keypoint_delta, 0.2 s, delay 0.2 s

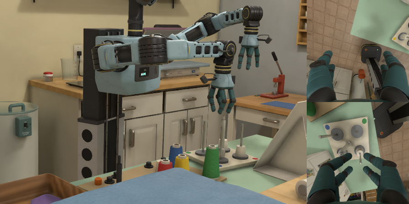R 261 341 1689, 1 100 0, -43 1 90, 25, tips 19 -21 131, 19 21 131, -19 21 131, -19 -21 131. L 418 209 2011, 0 100 0, -49 0 -87, 112, tips 19 66 131, 19 -66 131, -19 -66 131, -19 66 131. Base. Camera 524, 1 19 98, 100 -3 0

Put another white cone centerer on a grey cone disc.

R404502407479501496516501504t500500500i500501500m500500500 L499499498500501501500500501 B500500500
